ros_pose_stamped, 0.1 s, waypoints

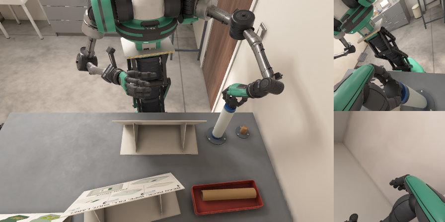R 450 -81 488, 36 93 11, 84 -38 39, 96, tips 15 -12 123, 21 106 124, 4 106 125, -13 107 122, -28 104 102. L 493 285 314, 0 0 -100, 90 44 0, 36, tips 24 -22 124, 24 -75 126, 4 -72 125, -10 -43 56, -22 -42 51. Base. Camera 954 -177 987, -57 19 -80, 26 96 4
right_pose: {position: {x: 0.4496, y: -0.0811, z: 0.4883}, orientation: {x: -0.463, y: -0.479, z: -0.688, w: 0.288}}
right_gripper: {position: 0.0960}
right_thumb: {thumb_x: 0.0149, thumb_y: -0.0120, thumb_z: 0.1231}
right_index: {index_x: 0.0211, index_y: 0.1056, index_z: 0.1242}
right_middle: {middle_x: 0.0039, middle_y: 0.1063, middle_z: 0.1253}
right_ring: {ring_x: -0.0125, ring_y: 0.1067, ring_z: 0.1216}
right_little: {little_x: -0.0281, little_y: 0.1044, little_z: 0.1022}
left_pose: {position: {x: 0.4932, y: 0.2855, z: 0.3140}, orientation: {x: 0.528, y: 0.849, z: 0.000, w: 0.002}}
left_gripper: {position: 0.0365}
left_thumb: {thumb_x: 0.0236, thumb_y: -0.0221, thumb_z: 0.1241}
left_index: {index_x: 0.0235, index_y: -0.0753, index_z: 0.1258}
left_middle: {middle_x: 0.0037, middle_y: -0.0717, middle_z: 0.1252}
left_ring: {ring_x: -0.0099, ring_y: -0.0430, ring_z: 0.0561}
left_little: {little_x: -0.0222, little_y: -0.0423, little_z: 0.0506}
base: {forward: 0.0000, left: 0.0000, turn_left: 0.000}

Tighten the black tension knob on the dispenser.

right_pose: {position: {x: 0.4493, y: -0.0797, z: 0.4884}, orientation: {x: -0.464, y: -0.479, z: -0.688, w: 0.287}}
left_pose: {position: {x: 0.4937, y: 0.2875, z: 0.3159}, orientation: {x: 0.530, y: 0.848, z: 0.000, w: -0.001}}
left_gripper: {position: 0.0390}
left_thumb: {thumb_x: 0.0236, thumb_y: -0.0210, thumb_z: 0.1242}
left_index: {index_x: 0.0236, index_y: -0.0762, index_z: 0.1257}
left_middle: {middle_x: 0.0034, middle_y: -0.0736, middle_z: 0.1252}
left_ring: {ring_x: -0.0100, ring_y: -0.0424, ring_z: 0.0557}
left_little: {little_x: -0.0219, little_y: -0.0423, little_z: 0.0505}
base: {forward: -0.0003, left: -0.0001, turn_left: 0.001}
